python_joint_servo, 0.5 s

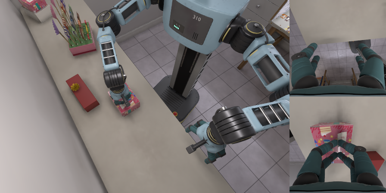R joints 77 17 -80 75 -104 97 -108, 519 -61 953, -4 -6 -100, 97 -26 -2, 0, tips 19 -6 131, 19 7 131, -19 6 131, -19 -7 131. L joints 90 61 -69 92 -90 110 -80, 489 338 1113, 0 0 -100, -36 -93 0, 100, tips 19 58 131, 19 -58 131, -19 -58 131, -19 58 131. Torso joints 730. Base. Camera 683 261 1680, -31 -30 -90, -67 75 -2
right.servo_j([1.350, 0.290, -1.390, 1.311, -1.809, 1.699, -1.886])
right.gripper.move(0.000)
right.move_thumb(0.019, -0.006, 0.131)
right.move_index(0.019, 0.007, 0.131)
right.move_middle(-0.019, 0.006, 0.131)
right.move_ring(-0.019, -0.007, 0.131)
left.servo_j([1.563, 1.058, -1.200, 1.607, -1.562, 1.928, -1.393])
left.gripper.move(0.100)
left.move_thumb(0.019, 0.058, 0.131)
left.move_index(0.019, -0.058, 0.131)
left.move_middle(-0.019, -0.058, 0.131)
left.move_ring(-0.019, 0.058, 0.131)
torso.move(0.730)
base.move(0.000, 0.000, 0.000)

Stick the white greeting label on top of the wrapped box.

right.servo_j([1.350, 0.292, -1.391, 1.308, -1.811, 1.697, -1.889])
right.move_thumb(0.019, -0.003, 0.130)
right.move_index(0.019, 0.001, 0.128)
right.move_middle(-0.019, 0.001, 0.129)
right.move_ring(-0.019, -0.001, 0.128)
